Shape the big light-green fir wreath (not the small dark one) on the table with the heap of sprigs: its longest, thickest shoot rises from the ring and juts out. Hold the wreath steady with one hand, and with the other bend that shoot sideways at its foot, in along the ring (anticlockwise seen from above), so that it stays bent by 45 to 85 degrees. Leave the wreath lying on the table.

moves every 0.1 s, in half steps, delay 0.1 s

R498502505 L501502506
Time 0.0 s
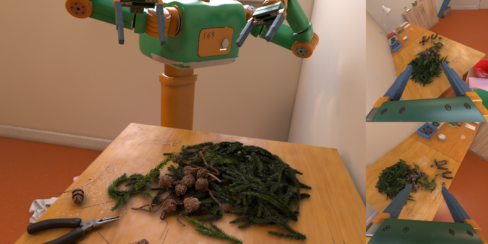C524 R480532419514573434403496475080e430514480 L549536455453550428431530566080e607545514

R498498505e506484490 L500498504
Re508468514 L498498508
R496500509e511456528
R499500510e518450529
Re523446529
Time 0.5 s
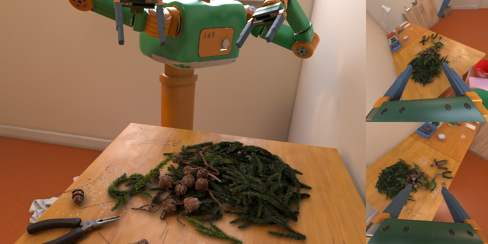C524 R480532420514573434403495475080e432508490 L549535455453550427431530566080e607545514

Re526446522
R494504494e521458500
R483510473498502497500
R475524455495504496500
R470546446494504497500
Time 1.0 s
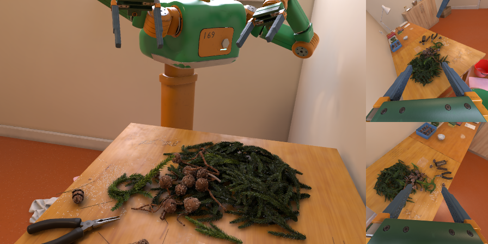C524 R477535413514572433403497476080e434503495 L549535455452550428431530566080e607545514

R469562449494506497500
R472570454494506497500
R473576460492506498500
R477582467492506498500
R481586474494506497500
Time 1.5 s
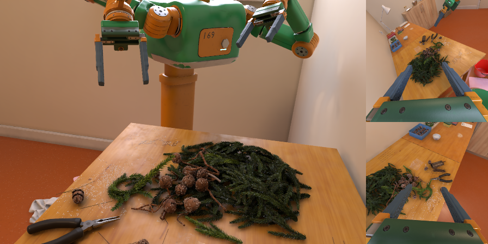C524 R470554399514568428402500481080e432506488 L549535455452550428431530566080e607545514

R485588476496504497500
R488588479496498497500
R491590480498492497500
R491590480502484499500
R490584478505474502500
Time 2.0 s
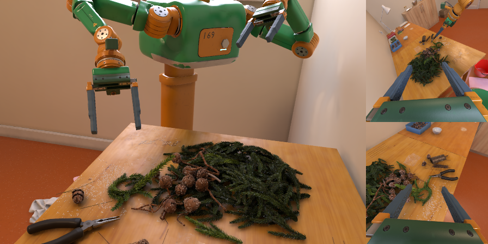C524 R467578391520566428403503475080e431514477 L549535455453550428431530566080e607545514

R490568483505474502500
R494548490502482499500
R496534497502488499500
R502524503502492499500
R506514510500496500500
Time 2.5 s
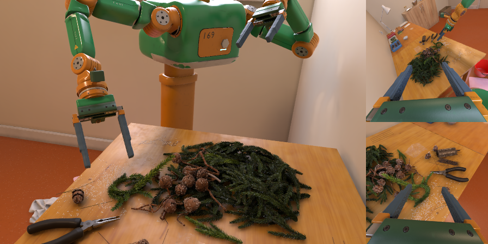C524 R464590386532569435409504459080e436512464 L549535455453550428431530566080e607545514

hold
hold
R506502515
hold
hold
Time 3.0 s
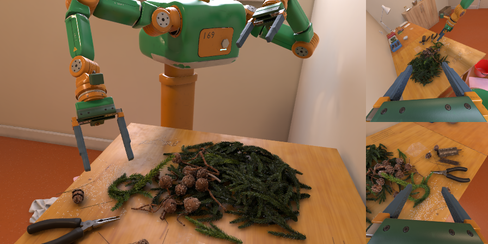C524 R464590385533569435409504459080e437513464 L549535455453550428431530566080e607545514

R506516510498498501460
R506530503498498501460
R507540501498498501460
R508544502500500500472
R505540509
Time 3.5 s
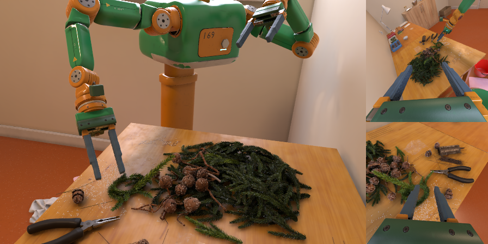C524 R465598381534569435410505458029e437520459 L549535455453550428431530566080e607545514

R503532517
R502522524
R502516529
R504516528501498502500
R503516526
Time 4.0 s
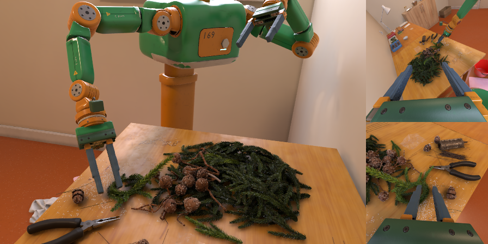C524 R465604380534569436410504457029e438526457 L549535455452550428431530566080e607545514

hold
hold
hold
R502502529500502500472
hold
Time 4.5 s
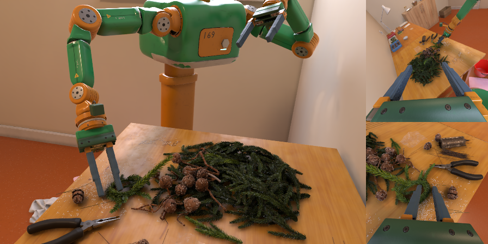C524 R465605380533569436410504458028e438527457 L549535455452550428431530566080e607545514

hold
hold
hold
hold
hold
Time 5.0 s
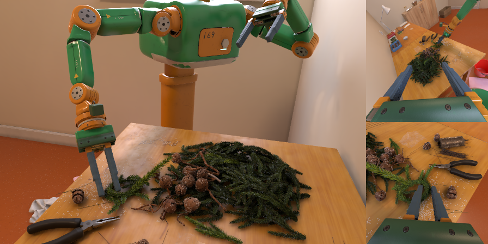C524 R464605380533569435409504458023e438527457 L549535455452550428431530566080e607545514

R507502533 L497502502500500500492
R504500539 L486514487503500501500
R497494548497500499500 L474526473505502502490
R483494560 L460540470508502502500
R476496568 L449552474509502504489
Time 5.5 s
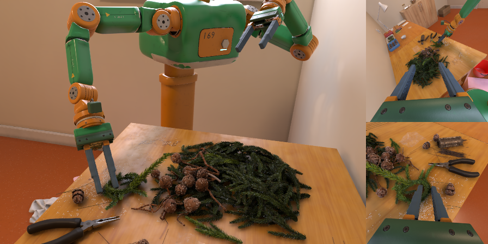C524 R461604384533568434409503458023e437523460 L544541449451553430431526568062e603547509

R477500570500498500500 L443560477512502505500
R482500570500498500500 L443562477512504505489
R493502570 L445562476511504503500
R504502569500496500500 L445560476511502503500
R508502548 L465540487
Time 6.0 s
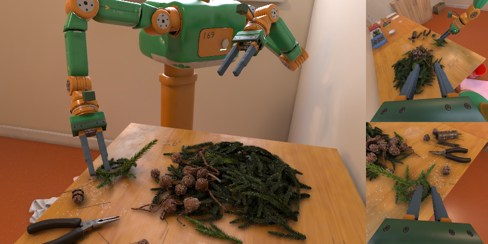C524 R455604400533567434409502458023e436516463 L529557440447558438433516572040e593555502

Re491514509 L487516501
Re487522514
R506500506e489522513
Re489524513
Re489528513
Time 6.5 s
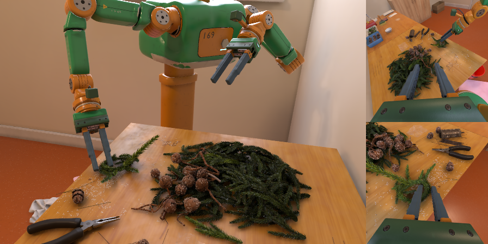C524 R456604402533568434410503457023e433517468 L528559440447558438432515572040e592556502

Re491526509
Re494526506
Re495528503
Re497524502
R505500504e498524497
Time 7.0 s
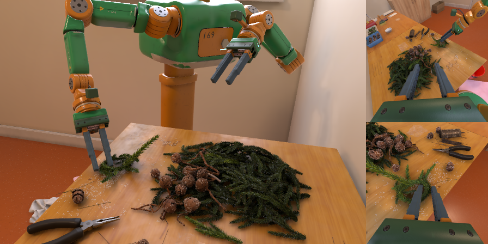C524 R456604403533568434410503457023e430521475 L528559440447558438432515572040e592556502

Re498526497
hold
Re503514485
R501502506
Re502516483
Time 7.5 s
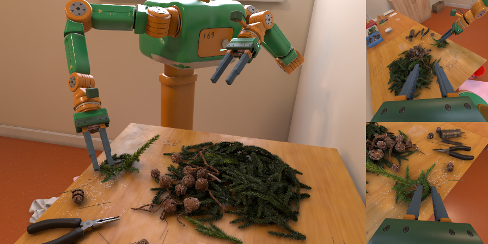C524 R456604402533568434410503457023e429524479 L528559440447558438432515572040e592556502

R504502516498498501500 L487512498503502501488
R511500540498498501500 L465538487508502502500
R521500559500496500500 L449556478511504503483
R530502561501494497500 L442562475511504503500
R539504554502494499500 L444562474511502503491
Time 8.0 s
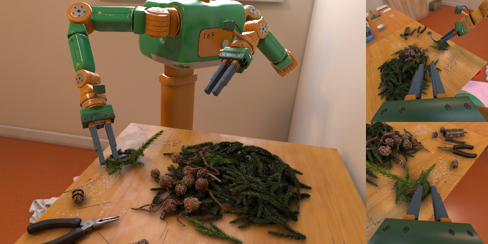C524 R460604412534567434410502456023e428528490 L518569434444562444434508575017e584559498

R547506540500494500500 L446560473511502503500
R549506530 L450554475509502504494
R540506523 L460544481506502503500
R526504518502496499500 L474530490504502503500
R511502512 L488514500
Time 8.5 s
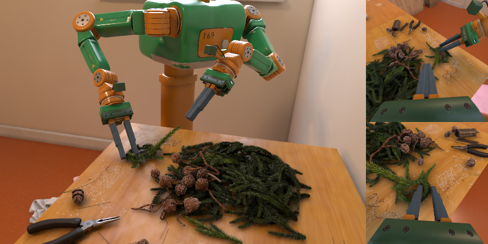C524 R470605419536567435412502453023e429535497 L506581426442564451436500577000e574560494

hold
hold
hold
hold
hold
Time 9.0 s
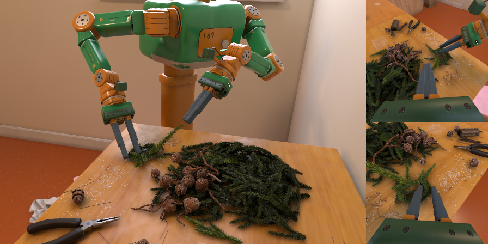C524 R471605419536568436412503453023e429534497 L506582426441564451436500577000e573560494

R500502509 L500502509
hold
hold
hold
hold
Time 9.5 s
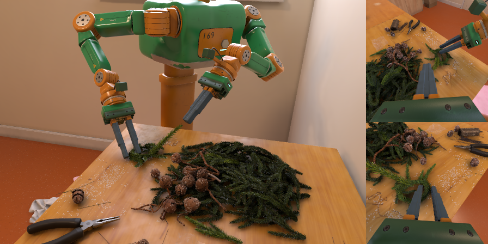C524 R471605419536568436412503453023e429534498 L506582427441564451436500577000e574561495

hold
hold
L495514498499500498500
L487530489496502497500
L480538484495504498500
L477540483495504498500
